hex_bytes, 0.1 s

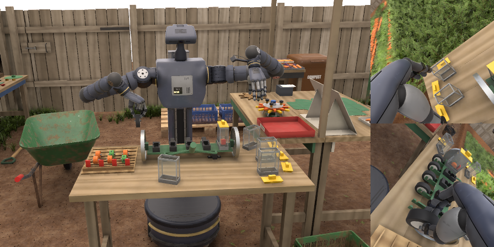R -253 548 1719, 0 100 -1, 100 0 7, 16, tips 15 29 124, 24 59 126, 6 61 125, -10 43 55, -22 42 50. L 331 435 1667, 1 100 0, -7 0 100, 96, tips 15 12 123, 21 -106 124, 4 -106 125, -13 -107 122, -28 -104 102. Base. Camera 750, 0 33 94, 100 1 0

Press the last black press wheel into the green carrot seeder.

7F28F2847800800800FBF800800800800800800800800800800800800800800800800800800800800800000800800800800800800800800800800800800800800800800800800
